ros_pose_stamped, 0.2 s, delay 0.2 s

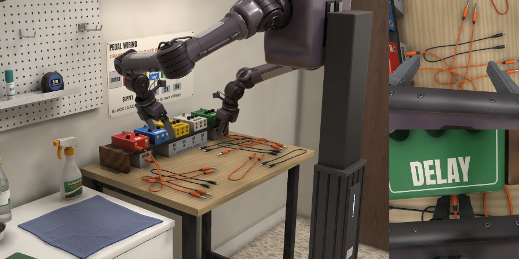R 560 -241 36, 31 0 -95, -1 -100 0, 13. L 445 265 183, -10 -46 -88, -98 21 0, 110. Base. Camera -833 1640 741, 61 -74 -28, -77 -64 1
right_pose: {position: {x: 0.5596, y: -0.2406, z: 0.0357}, orientation: {x: 0.988, y: -0.004, z: 0.158, w: 0.002}}
right_gripper: {position: 0.0127}
left_pose: {position: {x: 0.4453, y: 0.2651, z: 0.1833}, orientation: {x: 0.610, y: -0.754, z: 0.152, w: 0.189}}
left_gripper: {position: 0.1098}
base: {forward: 0.0000, left: 0.0000, turn_left: 0.000}

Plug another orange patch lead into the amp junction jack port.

right_pose: {position: {x: 0.5557, y: -0.2397, z: 0.0379}, orientation: {x: 0.988, y: -0.002, z: 0.157, w: 0.002}}
right_gripper: {position: 0.0000}
left_pose: {position: {x: 0.4442, y: 0.2655, z: 0.1837}, orientation: {x: 0.610, y: -0.754, z: 0.152, w: 0.189}}
base: {forward: -0.0003, left: 0.0000, turn_left: 0.000}
